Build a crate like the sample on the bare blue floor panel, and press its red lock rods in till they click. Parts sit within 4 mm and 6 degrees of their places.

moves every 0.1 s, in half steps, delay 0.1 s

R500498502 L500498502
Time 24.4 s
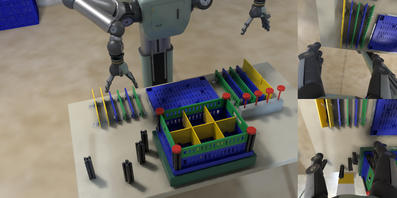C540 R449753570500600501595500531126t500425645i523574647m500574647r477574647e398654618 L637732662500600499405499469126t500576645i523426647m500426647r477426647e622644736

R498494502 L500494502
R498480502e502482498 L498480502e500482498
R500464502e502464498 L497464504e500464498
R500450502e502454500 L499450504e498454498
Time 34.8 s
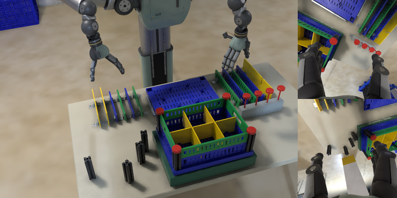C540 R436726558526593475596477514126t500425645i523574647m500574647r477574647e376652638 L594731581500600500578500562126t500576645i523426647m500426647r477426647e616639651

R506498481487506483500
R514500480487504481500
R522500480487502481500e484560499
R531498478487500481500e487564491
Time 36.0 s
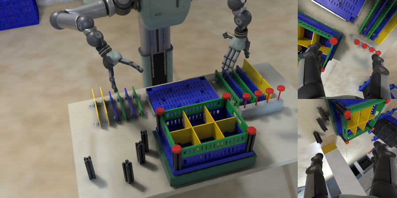C540 R468722541561568458579449533126t500425645i523574647m500574647r477574647e375688626 L594731581500600500578500562126t500576645i523426647m500426647r477426647e616639651

R590502499490472500500e539526438
R586514509493466507500e543516439
R582526518492458511500e547506436
R577536525493454515500e549494440
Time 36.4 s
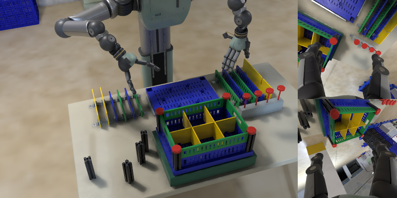C540 R485724542567567468571453552126t500425645i523574647m500574647r477574647e382691616 L595731581500600500578500562126t500576645i523426647m500426647r477426647e616640651

R568540530492452519500e553488439
R557538532492452521500e554482441
R547538532491452523500e555474448
R535534527491454525500e557464450
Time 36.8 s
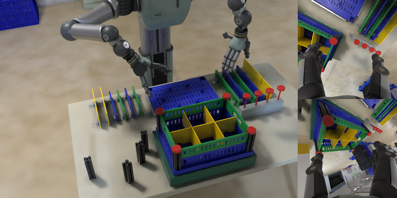C540 R498733548565575489553466578126t500425645i523574647m500574647r477574647e392688604 L595731581500600500578500562126t500576645i523426647m500426647r477426647e616639651

R524530523491456525500e556458456
R515526517491458525500e552452461
R504520511489462524500e553446470
R493512507489464524500e545448476
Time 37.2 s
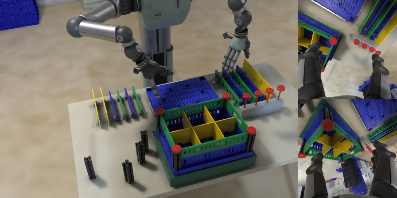C540 R502741552549587503526482595126t500425645i523574647m500574647r477574647e406676594 L595731581500600500578500562126t500576645i523426647m500426647r477426647e616639651

R483508503491466523500e547448481
R478504498491470523500e544444486
R473498491491474523500e543444490
R468492488491476523500e542450492
